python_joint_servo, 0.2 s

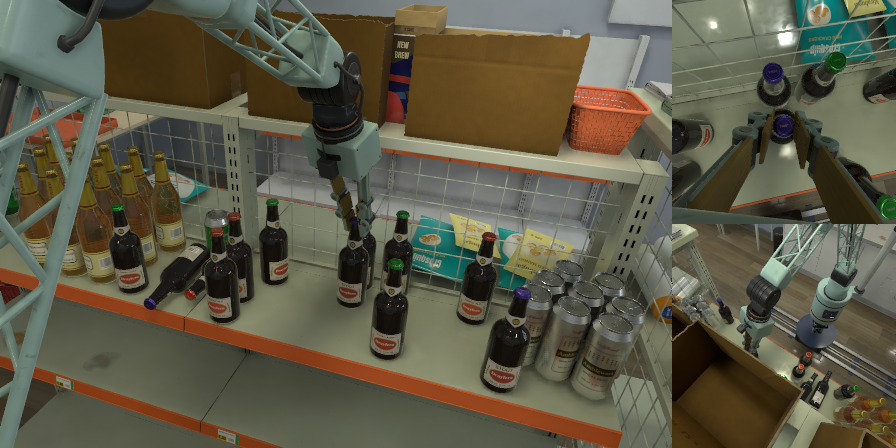R joints 39 26 92 -5 42 13, 697 -563 1186, 23 -25 -94, -75 -66 0, 28. Torso joints 91. Base. Camera -146 -315 1668, 85 -20 -49, -21 -98 4
arm.servo_j([0.680, 0.447, 1.613, -0.080, 0.738, 0.220])
arm.gripper.move(0.028)
torso.move(0.091)
base.move(0.000, 0.000, 0.000)

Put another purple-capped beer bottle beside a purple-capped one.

arm.servo_j([0.678, 0.449, 1.617, -0.087, 0.729, 0.226])
arm.gripper.move(0.000)
